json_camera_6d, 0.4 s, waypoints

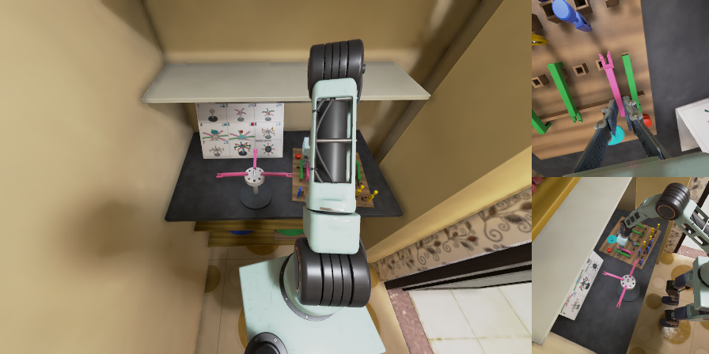R 216 -66 933, 2 43 90, -100 -7 6, 14. Camera 753, 0 -60 -80
{"arm": {"position": [0.216, -0.066, 0.933], "rotation": [-0.088, 0.899, -0.430, -0.996, -0.070, 0.057], "gripper": 0.014}}

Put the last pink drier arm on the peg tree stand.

{"arm": {"position": [0.216, -0.066, 0.932], "rotation": [-0.088, 0.899, -0.430, -0.996, -0.070, 0.057], "gripper": 0.007}}
